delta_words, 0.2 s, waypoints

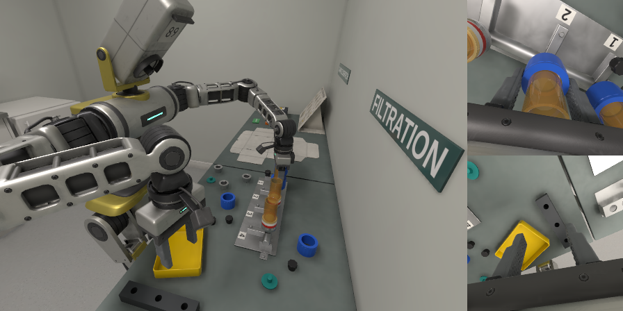R -98 350 287, 0 100 0, -54 0 -84, 55. L 183 477 719, 0 100 0, 8 0 100, 58. Base. Camera 594, 1 46 89, 100 -1 0

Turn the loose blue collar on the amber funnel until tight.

R left 1 tipaway 0 L left 2 cw 48 close 6 B500500500
